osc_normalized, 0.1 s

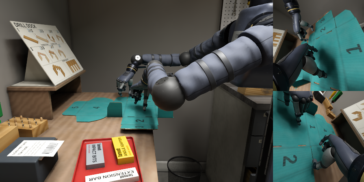R 614 -232 10, 7 3 -100, 45 89 6, 39, tips 16 10 118, 16 83 116, 6 44 74, -10 40 66, -21 39 59. L 499 -76 10, 15 10 -98, -57 82 0, 63, tips 15 6 124, 15 -100 125, 6 -44 74, -10 -40 66, -21 -39 59. Base. Camera 333 835 339, 19 -94 -27, -98 -20 0

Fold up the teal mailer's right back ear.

[0.047, -0.050, -0.011, 0.015, 0.015, -0.025, 0.29, 0.006, 0.013, -0.015, 0.006, -0.019, -0.021, 0.000, 0.000, 0.000, 0.000, 0.000, 0.000, 0.000, 0.000, 0.000, 0.004, -0.002, -0.008, 0.000, 0.000, 0.000, -0.32, 0.000, 0.000, 0.000, 0.000, 0.000, 0.000, 0.000, 0.000, 0.000, 0.000, 0.000, 0.000, 0.000, 0.000, 0.000, 0.000, 0.000, 0.000]
